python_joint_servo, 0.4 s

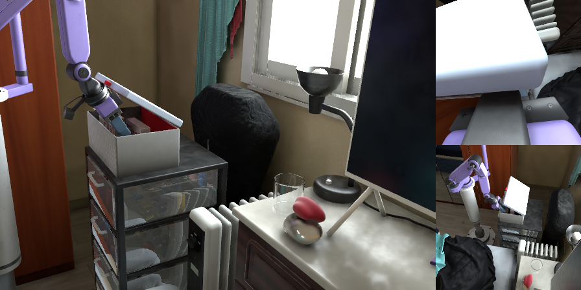R joints 51 -92 42 135 -16 -31 12, 341 161 129, 31 46 -84, 73 -67 -10, 21. Camera 842 -845 496, -20 92 -34, 97 23 5
arm.servo_j([0.893, -1.610, 0.739, 2.362, -0.280, -0.541, 0.204])
arm.gripper.move(0.021)

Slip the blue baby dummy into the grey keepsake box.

arm.servo_j([0.931, -1.628, 0.574, 2.451, -0.281, -0.510, 0.210])
